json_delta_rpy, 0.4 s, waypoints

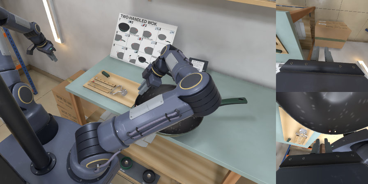R 428 -156 150, -25 46 -85, -82 -57 -7, 16. L 455 471 103, 31 -1 -95, 3 100 0, 18. Base. Camera -159 -480 746, 64 37 -67, 50 -86 0

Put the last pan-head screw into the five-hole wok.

{"right": {"position": {"x": 33.7, "y": 127.7, "z": -17.7}, "rotation": {"roll": -13.4, "pitch": -19.2, "yaw": 13.5}}, "left": {"position": {"x": 0.2, "y": 0.5, "z": -0.3}}, "base": {"forward": 0.0, "left": 0.1, "turn_left": 0.0}}
